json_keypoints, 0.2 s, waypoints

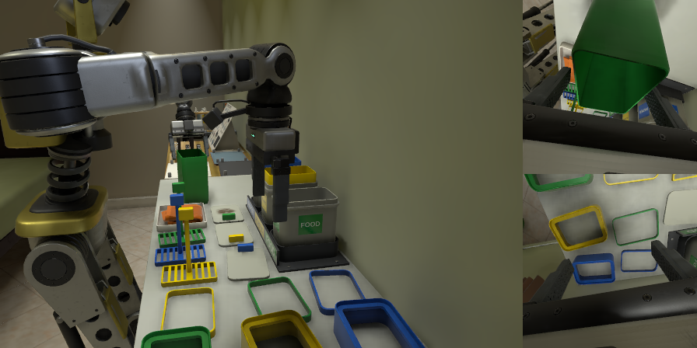R 355 -415 252, 0 0 -100, 0 100 0, 110. L 293 338 163, 4 -47 -88, 100 9 0, 104. Base. Camera 194 -959 457, 25 93 -27, 96 -26 0
{"right": {"points": [354.9, -415.2, 371.8, 354.9, -480.1, 251.8, 354.9, -350.1, 251.8]}, "left": {"points": [287.4, 394.5, 269.2, 354.6, 343.9, 163.4, 230.8, 332.6, 163.3]}, "base": [0.0, 0.0, 0.000]}

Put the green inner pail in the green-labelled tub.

{"left": {"points": [287.3, 393.5, 269.7, 342.2, 342.6, 163.6, 243.3, 333.6, 163.2]}}
